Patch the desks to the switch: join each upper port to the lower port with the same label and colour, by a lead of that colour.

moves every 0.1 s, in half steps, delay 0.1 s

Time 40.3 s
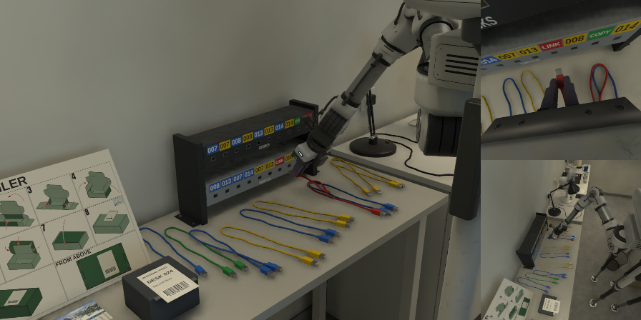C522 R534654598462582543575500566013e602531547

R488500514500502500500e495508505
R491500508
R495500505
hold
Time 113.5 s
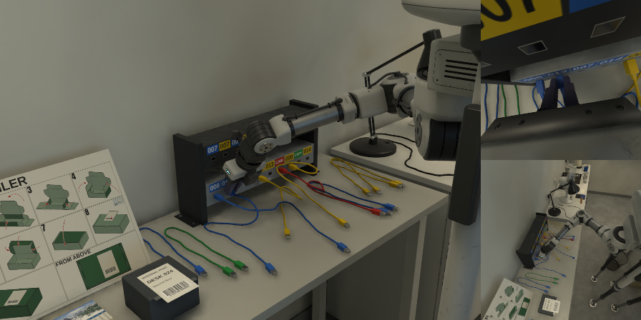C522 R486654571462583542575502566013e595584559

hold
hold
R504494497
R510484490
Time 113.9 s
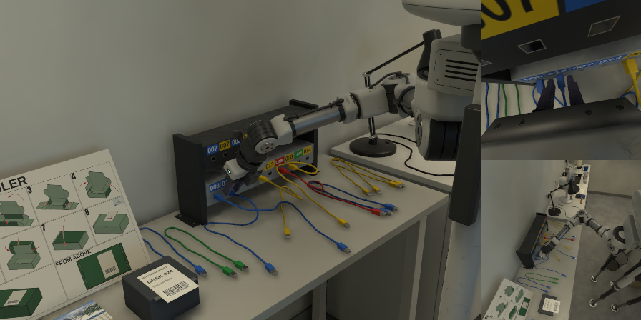C522 R487653571462582542576502566024e596583559

R526468477
R549456465500502500500e542470497
R571454465500514500500e554464495
R589462476500532498500
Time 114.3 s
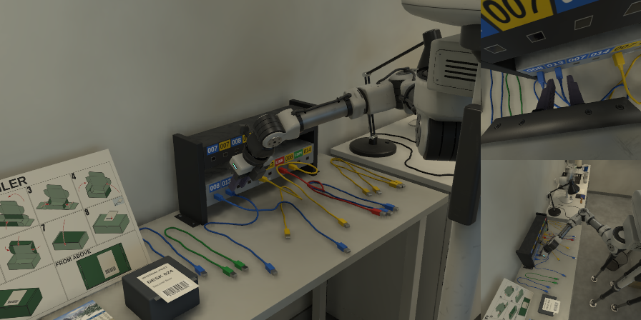C522 R495646565462582543577502564024e605578558

R592474494500546498500
R587482509500556500500e528496495
R580488519500562500500e516500497
R577492523500562500500e512502498
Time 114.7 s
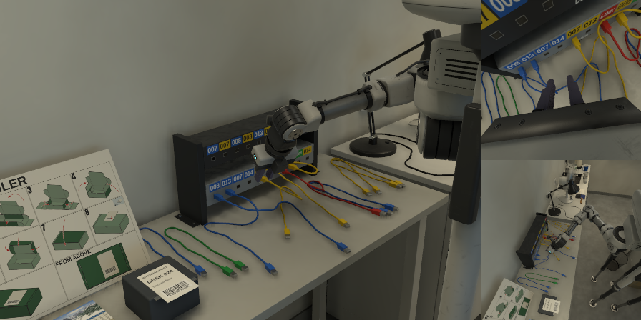C522 R514640565479582553594502534024e612577557

R576496529500562500500
R575496534500562498500
R575498534500562498500e506510497
R573500532500562500500e506488499
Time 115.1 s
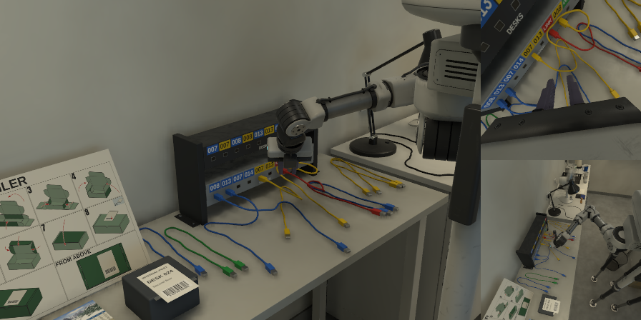C522 R530639571505583556599501488024e614579556

R573500534500562500500e500452498
R573500536500560498500e502444498
R571498536502560500500e499444496
R571502536500560500500e503462495
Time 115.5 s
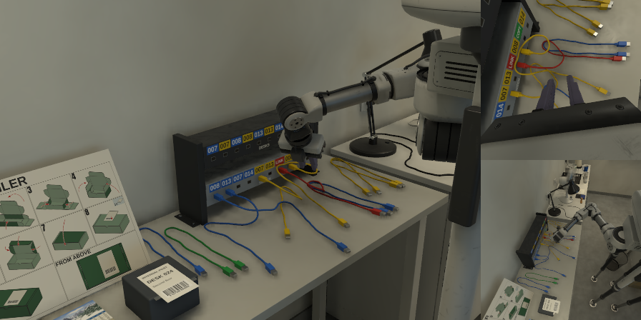C522 R546639579530582548584501445024e615568555

R569502537500560500500e505468495
R569502535500560500500e507480495
R569502535500558500500e510496496
R569506533500556500500e506490497
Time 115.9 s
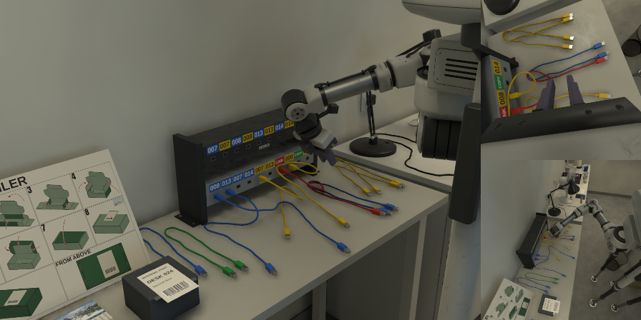C522 R561640586548582530551501414024e617564554

R567504535500556500500e506488497
R567504535500558500500e510498496
R567506533500556500500e504494497
R566508531500556500500e504494497
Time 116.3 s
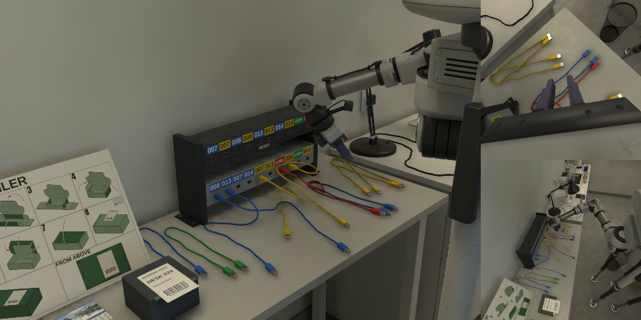C522 R576641594557582506510501401024e619562553

R564508531500556500500e508510499
R566510531500554500500e508518501
R566514529500554500500e500510502
R564516529500554500500e494508503
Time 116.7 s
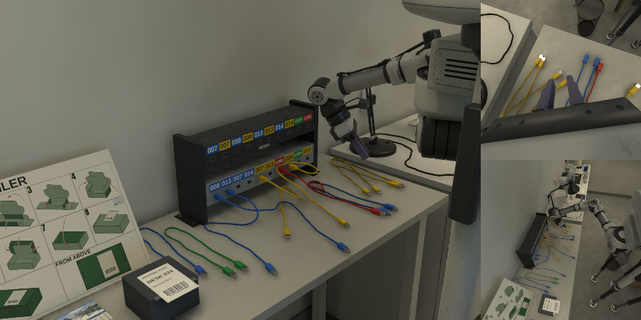C522 R590643601554582482469500405024e620565553

R562520530500552500500
R562526530500550500500
R562538528500544500500
R557550527502534500500
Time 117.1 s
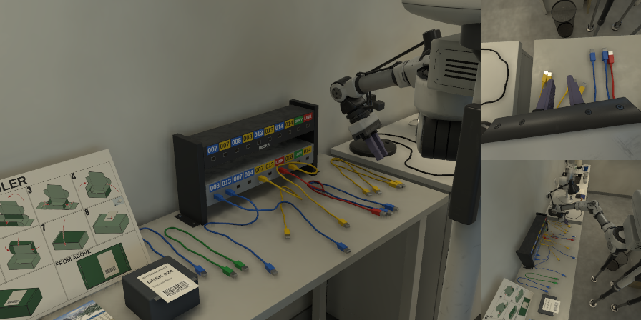C522 R604648607543582462435500424024e619573554

R546552520502522500500
R529548513
R516540507
R507530503
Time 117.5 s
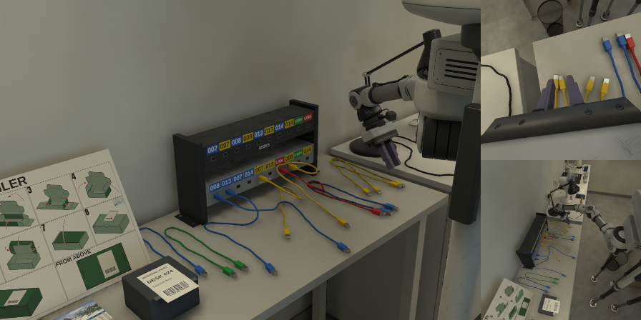C522 R612659611538582457425500434024e616582555

R504522501500500500500
R502516502
R500512500
hold
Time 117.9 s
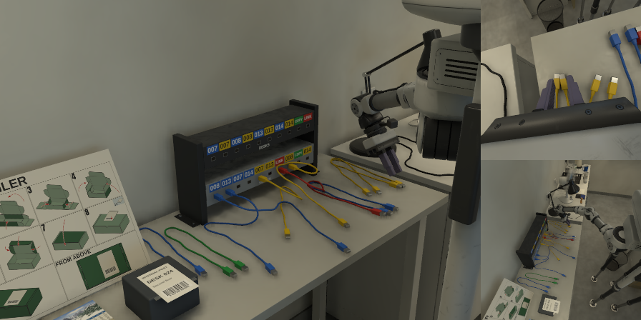C522 R613663611537582457425500434024e615584555

hold
hold
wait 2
R498502502
R495508507
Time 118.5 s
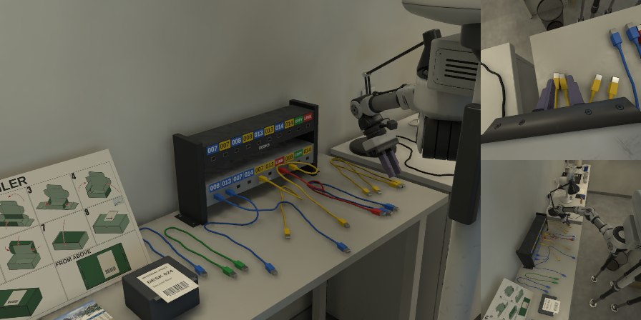C522 R613664611538582457425500434024e615585555

R491516508
R491520508
R495520505
R498518502
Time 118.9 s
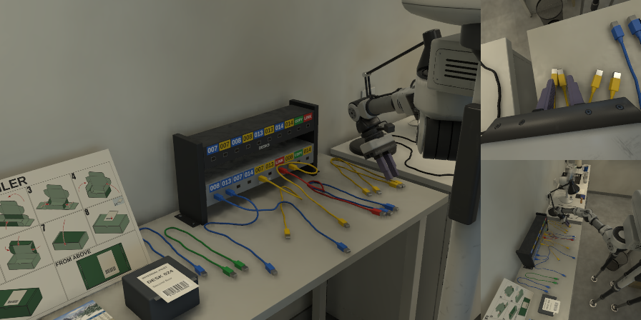C522 R611668613538582457425500434024e610588556

R500514502
R500510500
hold
hold
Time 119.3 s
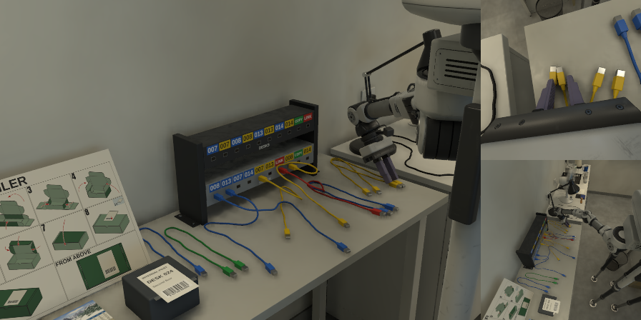C522 R611670613538582457425500434024e610590556

hold
hold
hold
R500500500500500500476
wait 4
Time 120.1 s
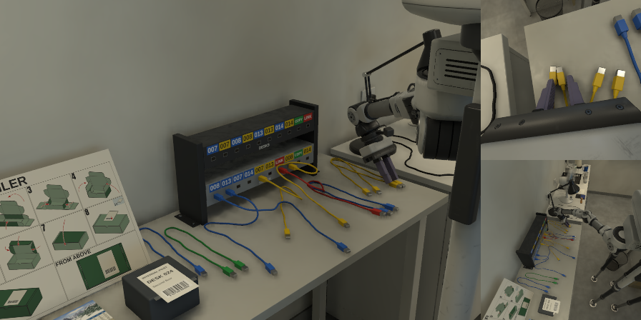C522 R611670613538582457425500434014e610590556

hold
hold
hold
R500492500e500486502
R498476502500498500500
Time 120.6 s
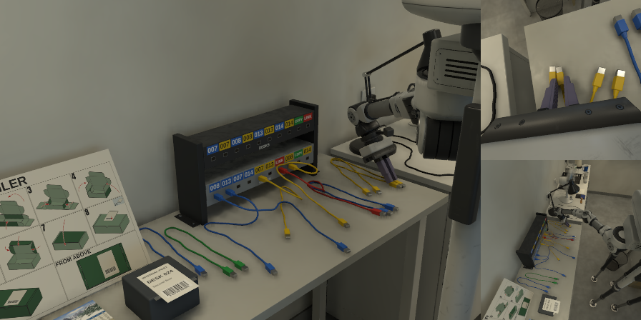C522 R611669613538582457425500434013e610589556

R495458505503486504500
R492444510504468511500
R488438514505454515500
R483442517505448517500
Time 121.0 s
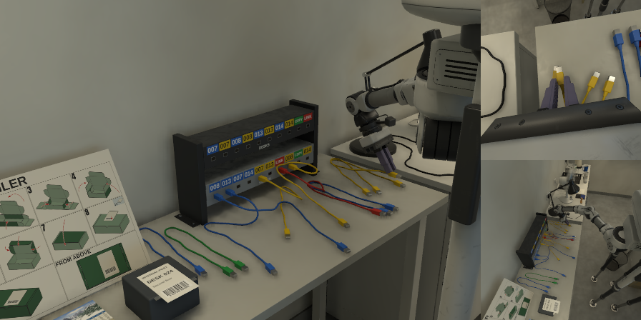C522 R610658615540586468441497420013e618578555

R477448520505444517500
R475454521505442517500e535448482
R473458521507440517500e532452484
R471464521507440515500e531464482
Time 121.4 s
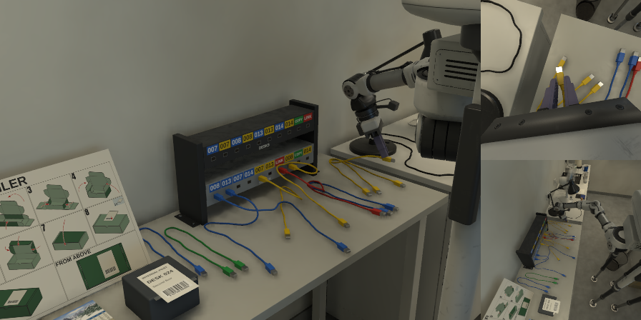C522 R603647620537593492487497401013e625567551

R469470520506440513500e528470483
R467476518506440513500e528476483
R464478516506440511500e524482486
R460484513506438509500e522486486
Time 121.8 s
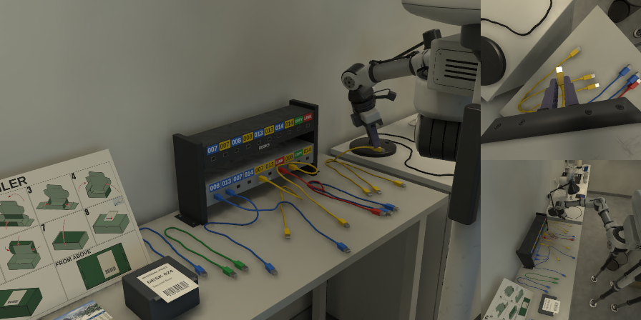C522 R597642623529595509526501403013e631561548

R457490509505438507500e518490489
R454492504505438505500e518494489
R455496498505438503500e520498488
R452500492505438503500e520500488
